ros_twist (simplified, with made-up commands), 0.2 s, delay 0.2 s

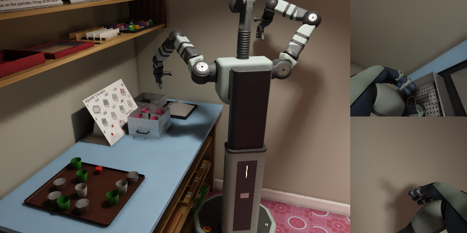R 397 -201 519, -1 0 -100, 100 0 -1, 81, tips 13 -10 103, 18 89 104, 3 90 105, -11 90 102. L 566 431 174, 5 1 -100, -100 -1 -5, 28, tips 13 -19 105, 20 -60 105, 5 -59 105, -9 -34 55. Base. Camera -1470 444 863, 91 -5 -42, -7 -100 -3

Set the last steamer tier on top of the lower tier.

right_twist: {linear: {x: 0.000, y: 0.003, z: 0.001}, angular: {x: 0.00, y: 0.00, z: 0.00}}
right_gripper: {position: 0.081}
right_thumb: {thumb_x: 0.000, thumb_y: 0.000, thumb_z: 0.000}
right_index: {index_x: 0.000, index_y: 0.000, index_z: 0.000}
right_middle: {middle_x: 0.000, middle_y: 0.000, middle_z: 0.000}
right_ring: {ring_x: 0.000, ring_y: 0.000, ring_z: 0.000}
left_twist: {linear: {x: 0.071, y: 0.150, z: -0.098}, angular: {x: 0.00, y: 0.00, z: 0.00}}
left_gripper: {position: 0.028}
left_thumb: {thumb_x: 0.000, thumb_y: 0.000, thumb_z: 0.000}
left_index: {index_x: 0.000, index_y: 0.000, index_z: 0.000}
left_middle: {middle_x: 0.000, middle_y: 0.000, middle_z: 0.000}
left_ring: {ring_x: 0.000, ring_y: 0.000, ring_z: 0.000}
cmd_vel: {linear: {x: 0.000, y: 0.000}, angular: {z: 0.00}}
